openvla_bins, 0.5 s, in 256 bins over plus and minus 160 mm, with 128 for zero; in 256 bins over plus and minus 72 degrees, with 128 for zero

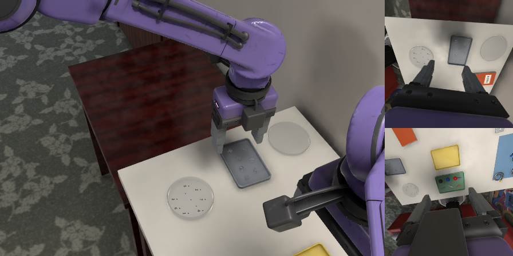R 157 143 449, -3 64 76, 44 70 -57, 94. L 83 20 700, -2 64 77, 95 -23 22, 68. Camera 664, 3 -64 -76

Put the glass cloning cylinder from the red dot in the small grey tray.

128 128 128 128 128 128 255 124 127 124 129 128 128 253
